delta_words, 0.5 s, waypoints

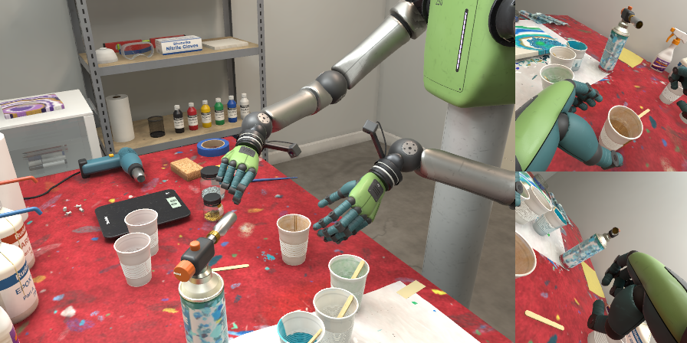R -66 455 791, -37 78 -50, 6 -52 -85, 13, tips 17 27 106, 17 67 107, 6 43 74, -10 40 66, -21 39 59. L 117 482 787, -80 57 15, 19 1 98, 84, tips 15 3 124, 21 -96 125, 4 -97 125, -12 -97 122, -28 -96 107. Camera 1353, -2 43 90, 100 4 0

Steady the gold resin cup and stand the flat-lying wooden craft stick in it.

R left 2 down 56 near 17 tipaway 23 ccw 15 tipleft 20 close 1t500500500i499500500m500500501r500500500l500500500 L right 0 close 1i500500500m500500500r500500500l500498500
